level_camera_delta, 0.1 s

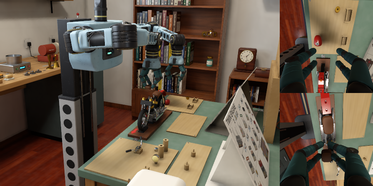R 62 360 1320, 0 100 -1, 87 0 -49, 7, tips 18 -13 129, 19 10 128, -19 20 131, -19 -20 131. L 216 392 1593, 0 100 -1, 92 0 -39, 49, tips 19 33 131, 19 -33 131, -19 -32 131, -19 33 131. Base. Camera 1370, 1 29 96, 100 -2 0

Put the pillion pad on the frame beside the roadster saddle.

R536501566501493499499t500500499i500500500m500490497r500510497 L511511519501500500501t500500500i500499500m500500500r500501500 B500500500
